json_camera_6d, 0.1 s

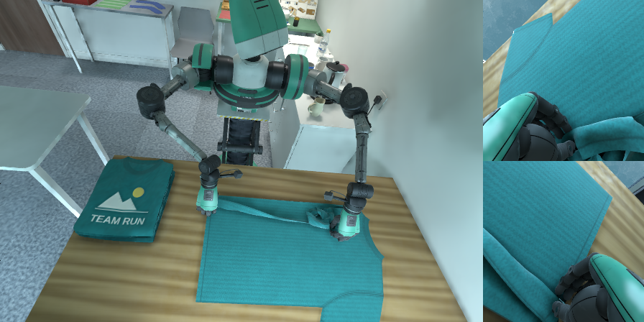R -118 181 890, -10 36 93, -5 93 -37, 9, tips 15 36 124, 21 59 125, 4 60 125, -12 59 122, -28 60 109. L 367 272 874, -8 40 91, 4 -91 41, 10, tips 15 -35 124, 21 -60 126, 4 -60 125, -12 -60 122, -28 -61 109. Base. Camera 829, 10 -64 -76
{"right": {"position": [-0.118, 0.181, 0.890], "rotation": [0.994, 0.087, 0.073, -0.054, 0.927, -0.371], "gripper": 0.009, "thumb": [0.015, 0.036, 0.124], "index": [0.021, 0.059, 0.125], "middle": [0.004, 0.060, 0.125], "ring": [-0.012, 0.059, 0.122], "little": [-0.028, 0.060, 0.109]}, "left": {"position": [0.367, 0.272, 0.874], "rotation": [-0.996, -0.071, -0.060, 0.041, -0.913, 0.407], "gripper": 0.010, "thumb": [0.015, -0.035, 0.124], "index": [0.021, -0.060, 0.126], "middle": [0.004, -0.060, 0.125], "ring": [-0.012, -0.060, 0.122], "little": [-0.028, -0.061, 0.109]}, "base": [0.000, 0.000, 0.000]}

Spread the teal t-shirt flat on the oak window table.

{"right": {"position": [-0.119, 0.185, 0.888], "rotation": [0.993, 0.088, 0.072, -0.046, 0.892, -0.450], "gripper": 0.021, "thumb": [0.015, 0.028, 0.124], "index": [0.020, 0.063, 0.125], "middle": [0.004, 0.063, 0.125], "ring": [-0.012, 0.064, 0.122], "little": [-0.028, 0.065, 0.109]}, "left": {"position": [0.368, 0.276, 0.871], "rotation": [-0.996, -0.069, -0.059, 0.035, -0.888, 0.459], "gripper": 0.021, "thumb": [0.015, -0.029, 0.125], "index": [0.021, -0.063, 0.125], "middle": [0.004, -0.063, 0.125], "ring": [-0.012, -0.063, 0.122], "little": [-0.027, -0.065, 0.109]}, "base": [0.000, 0.000, 0.000]}
